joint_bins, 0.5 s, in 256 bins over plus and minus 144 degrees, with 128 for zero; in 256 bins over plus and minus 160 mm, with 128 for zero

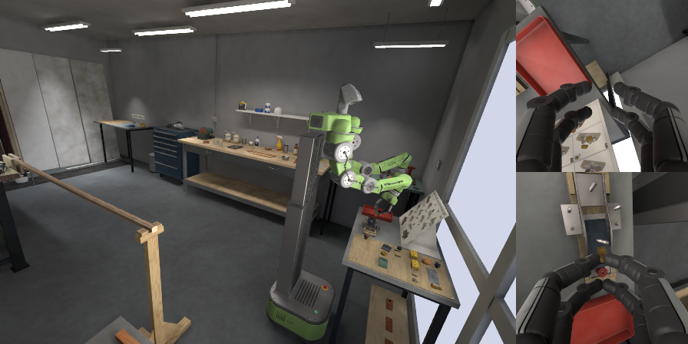R joints -47 25 37 35 127 154 -10, 361 179 98, -36 -10 -93, -93 9 35, 2, tips 19 -8 147, 18 10 147, -18 7 146, -18 -6 146. L joints 38 -4 73 44 118 151 -43, 441 476 176, 0 0 -100, 54 84 0, 26, tips 18 21 146, 18 -21 147, -18 -21 147, -18 21 147. Torso joints 831. Base. Camera 278 -1432 766, -44 84 -32, 87 49 8

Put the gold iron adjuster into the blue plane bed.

126 133 118 130 135 121 133 0 128 128 128 128 128 128 128 128 128 128 128 128 128 128 128 128 128 128 128 52 128 128 128 128 128 128 128 128 128 128 128 128 128 128 128 128
